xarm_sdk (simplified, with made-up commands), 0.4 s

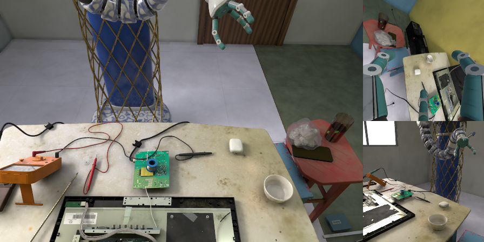R 419 525 341, 65 57 -50, 75 -60 28, 128, tips 0 -72 147, 62 36 147, -62 36 147. Camera 1216 318 749, -68 2 -73, 0 100 2
arm.set_servo_cartesian([419.4, 525.0, 340.9, 151.1, -55.1, 75.6])
arm.set_gripper_position(766)
arm.move_thumb(0.0, -72.0, 147.1)
arm.move_index(62.4, 35.9, 147.3)
arm.move_middle(-62.4, 35.9, 147.3)

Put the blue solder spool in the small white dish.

arm.set_servo_cartesian([495.9, 450.0, 341.6, 151.6, -51.1, 74.8])
arm.set_gripper_position(601)
arm.move_thumb(0.0, -61.6, 146.4)
arm.move_index(47.8, 27.3, 146.6)
arm.move_middle(-47.7, 27.4, 146.6)
